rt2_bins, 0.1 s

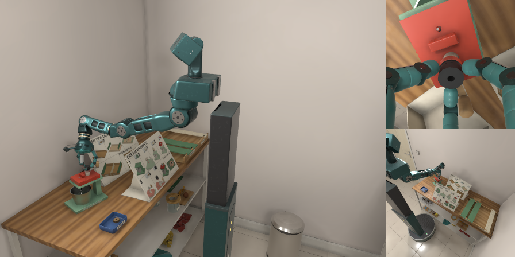R 640 7 1061, 0 0 -100, 29 -96 0, 33, tips 0 -24 152, 21 12 152, -22 12 152. Base. Camera -343 1187 1861, 28 -89 -37, -95 -31 2

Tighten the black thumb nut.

0 128 128 129 128 128 128 210 128 130 128 126 127 128 130 127 128 128 128 128
